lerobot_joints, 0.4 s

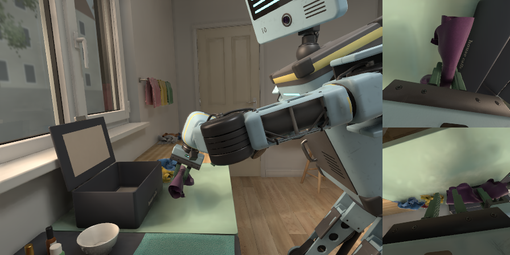R joints 57 24 -53 137 8 -112 59, 429 -111 121, 62 1 -79, -1 100 0, 30. L joints 101 14 -89 93 52 -84 -10, 556 11 87, 40 0 -92, 92 0 40, 22. Torso joints 409. Base. Camera 390 794 389, 14 -98 -14, -99 -13 -5
{"right_j1.pos": 56.8, "right_j2.pos": 23.9, "right_j3.pos": -53.3, "right_j4.pos": 137.1, "right_j5.pos": 8.3, "right_j6.pos": -112.5, "right_j7.pos": 59.4, "right_grip.pos": 27, "left_j1.pos": 101.3, "left_j2.pos": 14.3, "left_j3.pos": -88.8, "left_j4.pos": 92.5, "left_j5.pos": 51.8, "left_j6.pos": -83.8, "left_j7.pos": -10.1, "left_grip.pos": 20, "t1.pos": 408.5, "forward.pos": 0.0, "left.pos": 0.0, "turn_left.pos": 0.0}

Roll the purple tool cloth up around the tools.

{"right_j1.pos": 56.8, "right_j2.pos": 23.9, "right_j3.pos": -53.3, "right_j4.pos": 137.1, "right_j5.pos": 8.3, "right_j6.pos": -112.5, "right_j7.pos": 59.4, "right_grip.pos": 27, "left_j1.pos": 100.7, "left_j2.pos": 14.8, "left_j3.pos": -89.7, "left_j4.pos": 94.0, "left_j5.pos": 48.6, "left_j6.pos": -83.0, "left_j7.pos": -8.3, "left_grip.pos": 18, "t1.pos": 408.5, "forward.pos": 0.0, "left.pos": 0.0, "turn_left.pos": 0.0}
